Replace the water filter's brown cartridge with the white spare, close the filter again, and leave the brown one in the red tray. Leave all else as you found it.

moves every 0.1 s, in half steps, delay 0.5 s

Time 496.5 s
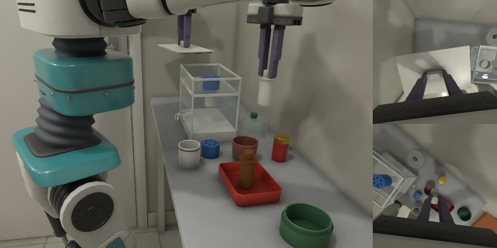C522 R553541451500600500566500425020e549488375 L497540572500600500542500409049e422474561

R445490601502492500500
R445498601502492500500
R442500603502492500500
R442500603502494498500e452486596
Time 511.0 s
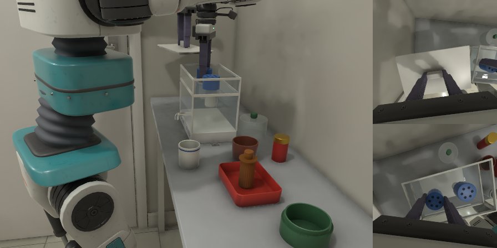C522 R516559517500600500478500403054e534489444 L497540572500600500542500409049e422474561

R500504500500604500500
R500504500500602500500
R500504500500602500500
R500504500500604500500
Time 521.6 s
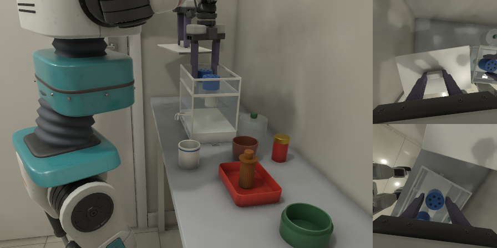C522 R516560517500600500586500551069e532482444 L497540572500600500542500409049e422474561

R500500500500402500500
R500500500500402500500
R500500500500400500500
R500500500500400500500
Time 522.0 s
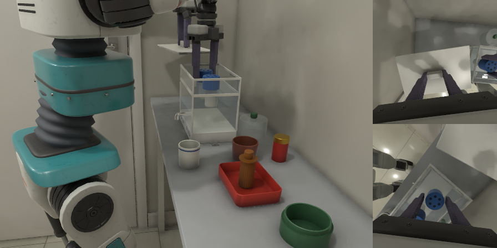C522 R516560517500600500574500568069e533482444 L497540572500600500542500409049e422474561

R500500500500400500500
R500500500500400500500
R500500500500400500500
R500500500502402500500
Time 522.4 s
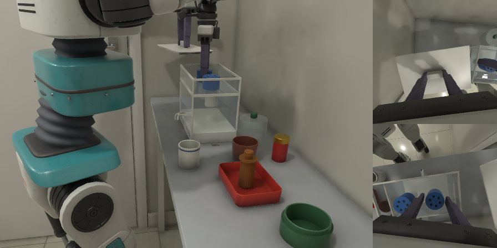C522 R516560517500600500501500600069e533485444 L497540572500600500542500409049e422474561

R500500500502414500500
R500500500500432500500
R498500500500460500500
R498500500500486500500
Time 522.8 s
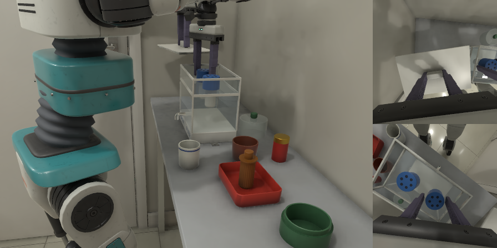C522 R516560517500600500431500572069e533487444 L497540572500600500542500409049e422474561

hold
R500500500500500500460
R500500500500500500460
R500500500500500500460
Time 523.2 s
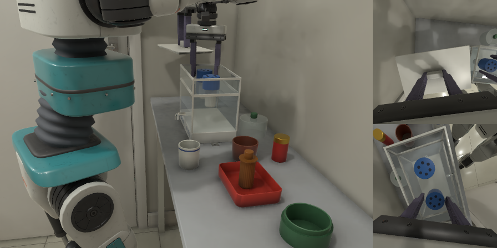C522 R516560517500600500402500522069e534488444 L497540572500600500542500409049e422474561

R500500500500500500460
R500500500500500500490
R500500500500500500490
R500500500500502500490
R500500500500522500500
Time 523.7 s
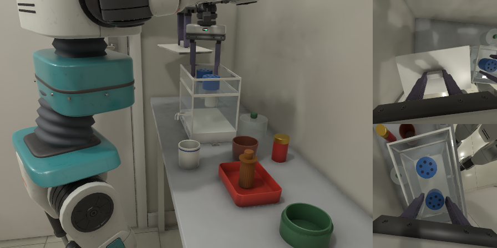C522 R516560517500600500402500519069e534488444 L497540572500600500542500409049e422474561

R500500500500548500500
R500500500500568500500e498488502
R500500500500582500500
R500500500500588500500
R500500500500590500500
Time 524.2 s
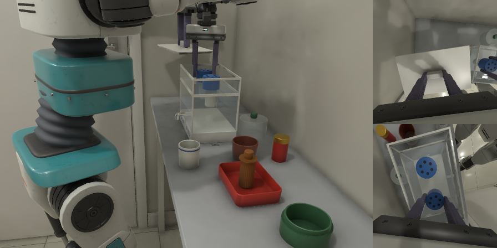C522 R516560517500600500402500522054e534488444 L497540572500600500542500409049e422474561

R500500500500586500500
R500500500500582500500
R500500500500570500500
R500500500500558500500
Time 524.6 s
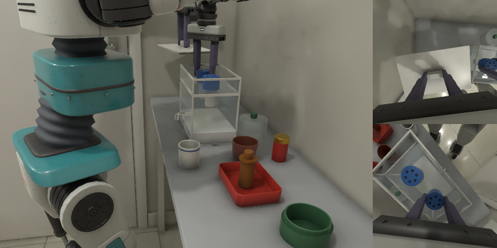C522 R516560517500600500428500569054e534486444 L497540572500600500542500409049e422474561

R500500500500548500500
R500500500500538500500
R500500500500530500500
R500500500500528500500
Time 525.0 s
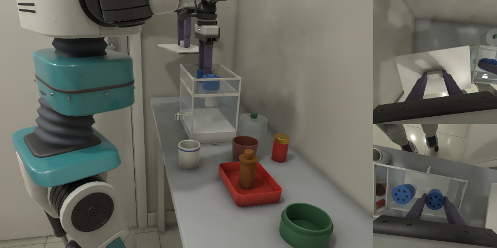C522 R516560517500600500483500599054e533485444 L497540572500600500542500409049e422474561

R502500500500520500500
hold
hold
hold
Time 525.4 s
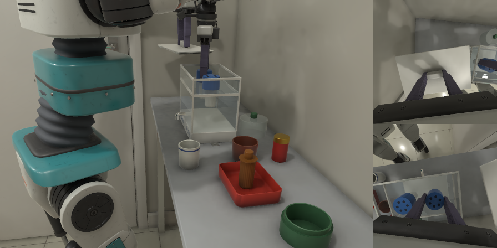C522 R516560517500600500513500599055e533484444 L497540572500600500542500409049e422474561

hold
R504500499
hold
hold
R504500499500508500518
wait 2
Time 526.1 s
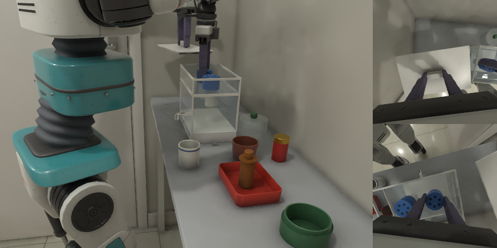C522 R516560517500600500520500598054e533484444 L497540572500600500542500409049e422474561

hold
hold
hold
R498500502
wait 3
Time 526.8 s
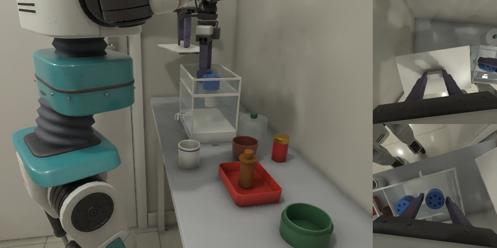C522 R517560517500600500523500597072e533484444 L497540572500600500541500409049e422474561

R500494500
R500480500
R500462498 L501498494
R501440494 L506498483500502500500
R503434476500498500540 L512498462500504500500
